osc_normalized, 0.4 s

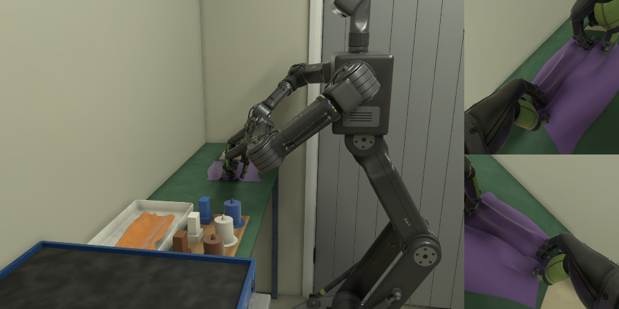R 465 -239 19, 0 0 -100, 99 11 0, 23, tips 15 28 125, 24 66 125, 7 66 126, -10 40 66, -22 39 59. L 432 -48 18, 0 -1 -100, -99 15 0, 23, tips 15 -28 124, 23 -66 125, 6 -66 125, -10 -40 66, -21 -39 60. Base. Camera 165 1433 532, 18 -94 -28, -98 -18 -2

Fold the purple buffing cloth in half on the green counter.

[0.000, 0.000, 0.000, 0.000, 0.000, 0.000, 0.84, 0.000, 0.059, 0.003, 0.002, -0.041, -0.002, 0.000, -0.065, 0.001, 0.000, 0.000, 0.000, 0.000, 0.000, 0.000, 0.000, 0.000, 0.000, 0.000, 0.000, 0.000, 0.79, 0.000, -0.041, 0.004, 0.000, 0.040, 0.000, 0.000, 0.049, 0.002, 0.000, 0.000, 0.000, 0.000, 0.000, 0.000, 0.000, 0.000, 0.000]
